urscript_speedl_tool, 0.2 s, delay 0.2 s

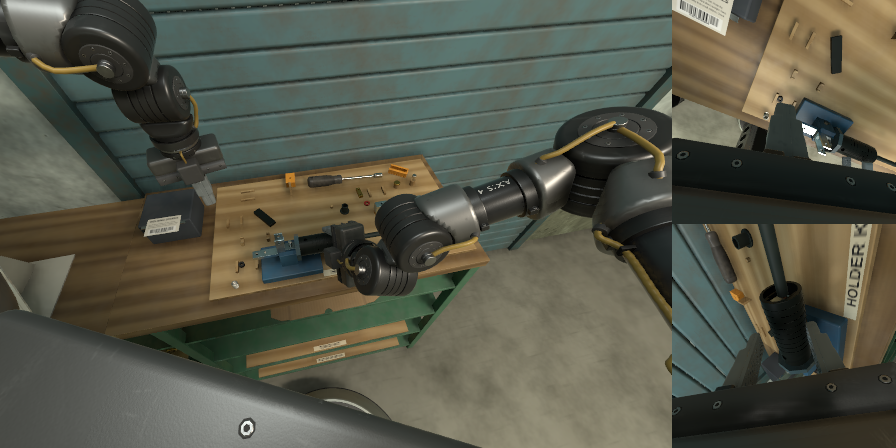R -13 494 334, -40 63 67, 13 76 -63, 49. L -255 400 379, 0 100 0, 91 0 42, 0. Base. Head 14 52. Camera 592, 0 79 61, 100 0 0

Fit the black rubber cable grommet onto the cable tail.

speedl(in_tool([0.080, -0.004, -0.043, -0.31, 0.07, 1.22]), a=5) # right
rq_move(141) # right
speedl(in_tool([0.000, 0.000, 0.000, 0.00, 0.00, 0.00]), a=5) # left
rq_move(254) # left
set_base([0.000, 0.000, 0.00])
set_head([0.00, 0.00])
